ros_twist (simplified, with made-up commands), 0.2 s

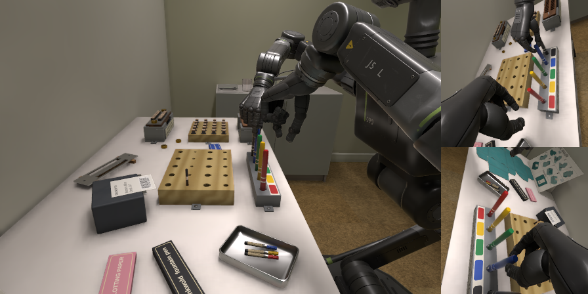R 412 -106 142, 0 0 -100, 50 87 0, 2, tips 15 34 124, 16 59 125, 7 44 64, -10 41 57, -21 40 52. L 388 133 223, 0 0 -100, -58 81 0, 6, tips 15 -32 125, 15 -61 125, 7 -44 75, -9 -41 66, -21 -39 60. Base. Camera 522 641 402, 1 -92 -39, -100 -1 1

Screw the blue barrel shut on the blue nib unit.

right_twist: {linear: {x: 0.000, y: 0.000, z: 0.000}, angular: {x: -0.01, y: 0.00, z: -1.36}}
right_gripper: {position: 0.000}
right_thumb: {thumb_x: 0.000, thumb_y: 0.000, thumb_z: 0.000}
right_index: {index_x: 0.000, index_y: 0.000, index_z: 0.000}
right_middle: {middle_x: 0.000, middle_y: 0.003, middle_z: -0.005}
right_ring: {ring_x: -0.002, ring_y: 0.004, ring_z: -0.005}
right_little: {little_x: -0.002, little_y: 0.005, little_z: -0.005}
left_twist: {linear: {x: 0.000, y: 0.000, z: 0.000}, angular: {x: 0.00, y: 0.00, z: 0.00}}
left_gripper: {position: 0.006}
left_thumb: {thumb_x: 0.000, thumb_y: 0.000, thumb_z: 0.000}
left_index: {index_x: 0.000, index_y: 0.000, index_z: 0.000}
left_middle: {middle_x: 0.000, middle_y: 0.000, middle_z: 0.000}
left_ring: {ring_x: 0.000, ring_y: 0.000, ring_z: 0.000}
left_little: {little_x: 0.000, little_y: 0.000, little_z: 0.000}
cmd_vel: {linear: {x: 0.000, y: 0.000}, angular: {z: 0.00}}
